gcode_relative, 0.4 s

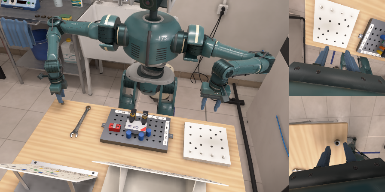R 273 -439 25, 1 0 -100, -98 -19 -1, 37. L 342 310 187, 0 0 -100, 2 -100 0, 46. Base. Camera 1059 107 874, -72 -9 -68, -16 99 5

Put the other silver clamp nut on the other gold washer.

T1 G91 G1 X-0.8 Y-3.5 Z-23.2 A0.0 B0.0 C-4.9 S36.8
